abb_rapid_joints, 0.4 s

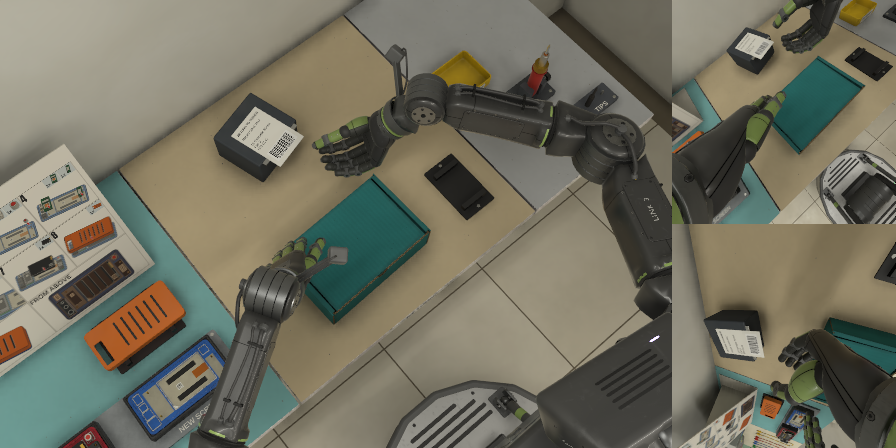R joints 81 30 -78 71 94 -58 149, 658 -57 148, 43 87 -24, -2 -26 -97, 32, tips 15 23 124, 21 71 125, 4 71 125, -12 71 122, -27 73 109. L joints 83 45 -72 105 88 -80 50, 454 112 151, -42 -20 -89, -89 30 35, 31, tips 58 -103 74, 27 -143 97, 4 -154 102, -18 -145 98, -40 -122 85. Torso joints 336. Base. Camera 158 295 1360, 29 -21 -93, -63 -78 -2
T_ROB_R: MoveAbsJ [81.2,30.4,-77.8,70.9,94.2,-57.6,149.0], vmax, fine, tool0;
T_ROB_R: g_MoveTo 32.4;
T_ROB_R: Set_thumb [14.8,23.4,124.3];
T_ROB_R: Set_index [20.9,70.7,125.2];
T_ROB_R: Set_middle [4.0,70.9,125.4];
T_ROB_R: Set_ring [-12.4,70.9,121.8];
T_ROB_R: Set_little [-27.5,72.8,109.5];
T_ROB_L: MoveAbsJ [82.7,44.7,-72.1,104.6,88.0,-80.4,49.5], vmax, fine, tool0;
T_ROB_L: g_MoveTo 30.5;
T_ROB_L: Set_thumb [57.6,-103.1,74.4];
T_ROB_L: Set_index [26.5,-143.5,96.7];
T_ROB_L: Set_middle [4.2,-153.8,101.7];
T_ROB_L: Set_ring [-17.8,-144.7,97.7];
T_ROB_L: Set_little [-39.8,-122.5,85.4];
Set_torso [336.4];
Set_base [0.0,0.0,0.0];

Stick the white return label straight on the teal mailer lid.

T_ROB_R: MoveAbsJ [77.6,20.1,-78.4,54.2,93.5,-56.3,154.4], vmax, fine, tool0;
T_ROB_R: g_MoveTo 32.3;
T_ROB_R: Set_thumb [14.9,23.8,124.5];
T_ROB_R: Set_index [20.9,71.1,125.2];
T_ROB_R: Set_middle [4.0,71.0,125.4];
T_ROB_R: Set_ring [-12.4,70.8,121.8];
T_ROB_R: Set_little [-27.4,72.7,109.5];
T_ROB_L: MoveAbsJ [82.6,44.7,-72.1,104.7,87.9,-80.3,49.5], vmax, fine, tool0;
T_ROB_L: g_MoveTo 29.6;
T_ROB_L: Set_thumb [56.1,-103.8,73.5];
T_ROB_L: Set_index [26.5,-143.6,96.6];
T_ROB_L: Set_ring [-17.9,-144.7,97.7];
T_ROB_L: Set_little [-39.1,-121.7,86.1];
Set_base [0.1,0.0,0.0];
